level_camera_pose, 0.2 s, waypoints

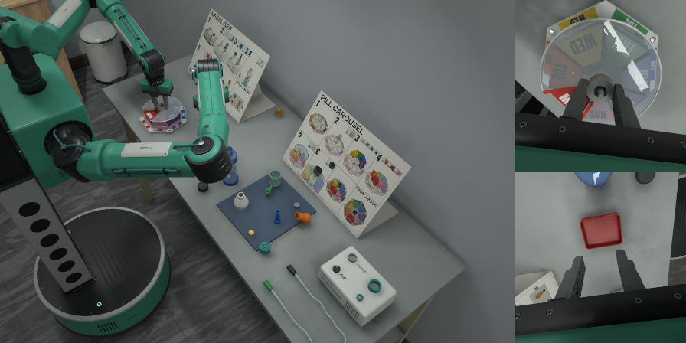R -144 1037 1115, 0 100 1, -81 0 -58, 42. L -374 1168 1342, 1 100 -1, 99 -1 -17, 32. Base. Camera 1239, 1 76 65, 100 -1 0
R464759529500600501419500442042 L407792585501600499599499483032 B500500500

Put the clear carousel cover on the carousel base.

L406793586500600499599499483024
